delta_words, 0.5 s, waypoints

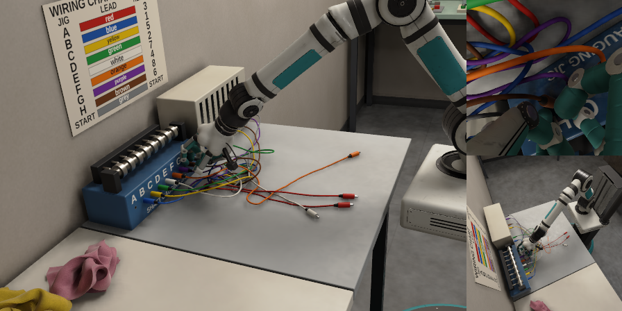R -152 613 1237, -59 77 24, -71 -64 29, 35, tips 0 28 100, 26 -8 108, 15 20 146, -13 19 147, -26 -9 108. Camera 666, -3 43 90, 100 8 0

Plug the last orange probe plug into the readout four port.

R right 53 up 32 near 1 tipnear 3 cw 15 tipright 5 open 1t500500500i500500500m499500500r498501500l500500501
